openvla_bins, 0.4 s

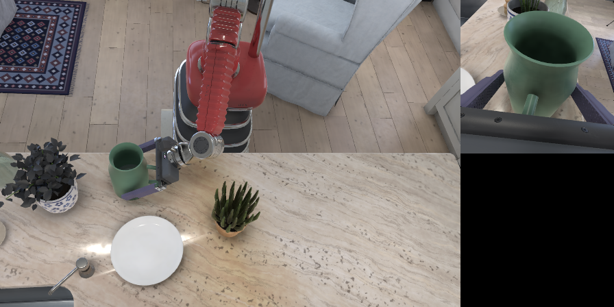R -303 64 1159, -88 32 35, -10 -86 51, 128. Camera 2032, 13 -52 -85

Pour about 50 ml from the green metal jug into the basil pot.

128 128 128 128 128 128 178
